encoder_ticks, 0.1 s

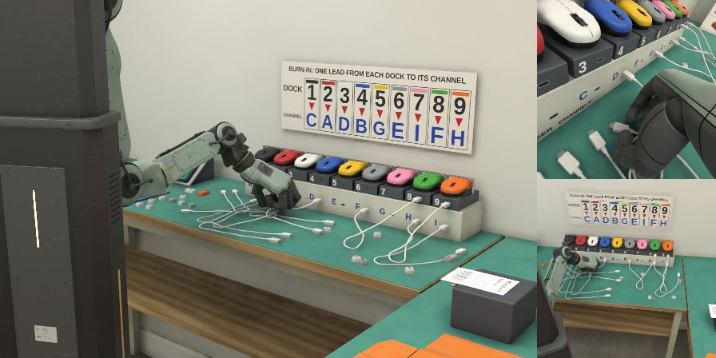R joints 29 1 104 -29 -74 76, 500 -321 9, 36 -5 -93, -14 -99 0, 6, tips 22 38 128, 24 75 130, 8 52 90, -14 48 80. Torso joints 635. Base. Camera -1298 -672 552, 95 20 -24, 21 -98 0
2376,2061,3231,1724,1203,2916,6,22,38,128,24,75,130,8,52,90,-14,48,80,635,0,0,2048

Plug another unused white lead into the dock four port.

2375,2063,3208,1720,1222,2928,6,22,38,128,23,75,130,8,52,89,-14,49,79,635,0,0,2048
